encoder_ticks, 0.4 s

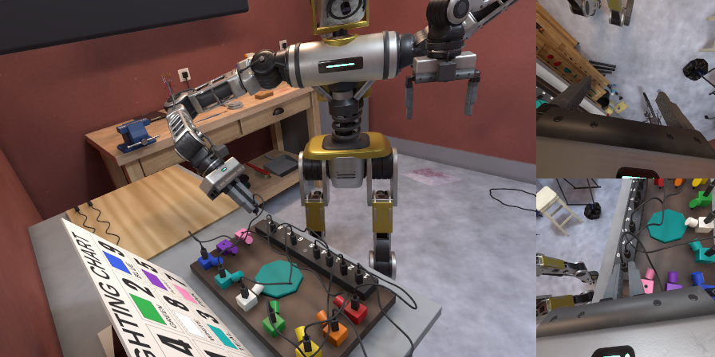R joints 43 71 -54 109 -72 53 -53, 425 -210 111, 20 69 -70, 96 -28 0, 11. L joints -12 128 34 140 -53 73 -120, 262 219 260, 0 0 -100, 0 100 0, 110. Torso joints 465. Base. Camera 1038 44 524, -84 -27 -47, -23 96 -15
2539,2854,1430,3289,1233,2653,1450,11,1906,3500,2434,3640,1446,2878,679,110,465,0,0,2048

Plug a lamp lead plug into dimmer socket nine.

2503,2831,1407,3285,1199,2607,1442,0,1906,3500,2434,3640,1446,2878,679,110,465,0,0,2048
